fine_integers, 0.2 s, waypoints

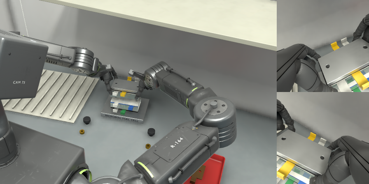R 629 -51 906, -7 37 -92, 98 18 0, 35, tips 12 7 105, 12 72 105, 5 37 53, -8 36 47, -18 35 42. L 613 46 911, 7 -36 -93, -98 -18 0, 43, tips 12 -1 105, 13 -75 105, 5 -38 53, -8 -36 47, -19 -35 43. Base. Camera -169 -349 1575, 74 27 -62, 38 -92 4
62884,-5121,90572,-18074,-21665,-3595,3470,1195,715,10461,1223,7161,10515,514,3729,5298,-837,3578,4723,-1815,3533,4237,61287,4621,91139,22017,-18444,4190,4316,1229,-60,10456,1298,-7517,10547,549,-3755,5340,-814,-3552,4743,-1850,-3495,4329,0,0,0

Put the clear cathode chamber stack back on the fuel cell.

62829,-5115,90650,-18043,-21688,-3596,1977,1281,3332,10052,1475,4642,10097,514,3731,5290,-859,3515,4720,-1751,3448,4311,61165,4429,93695,21958,-18394,4226,4346,1332,-148,10456,1305,-7720,10539,549,-3710,5801,-815,-3406,5191,-1800,-3355,4734,10,-5,-3
